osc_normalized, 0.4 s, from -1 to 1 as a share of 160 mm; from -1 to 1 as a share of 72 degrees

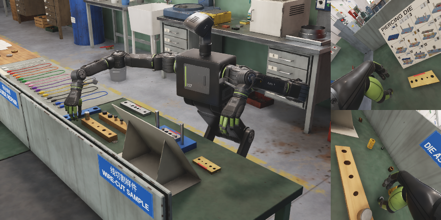R 544 -458 77, 0 2 -100, 90 43 1, 35, tips 15 22 124, 24 72 126, 7 72 126, -10 40 66, -22 39 60. L 436 395 209, 0 0 -100, -100 -1 0, 33, tips 15 -23 124, 23 -70 126, 6 -70 125, -10 -40 66, -21 -39 59. Base. Camera 1695 1117 939, -70 -59 -41, -63 77 -3

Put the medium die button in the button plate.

[0.036, -0.106, -0.147, -0.001, 0.001, 0.010, 0.27, 0.000, 0.000, 0.000, 0.000, 0.000, 0.000, 0.000, 0.000, 0.000, 0.000, 0.000, 0.000, 0.000, 0.000, 0.000, 0.002, -0.002, 0.000, 0.000, 0.000, 0.000, 0.32, 0.000, 0.000, 0.000, 0.000, 0.000, 0.000, 0.000, 0.000, 0.000, 0.000, 0.000, 0.000, 0.000, 0.000, 0.000, 0.000, 0.000, 0.000]
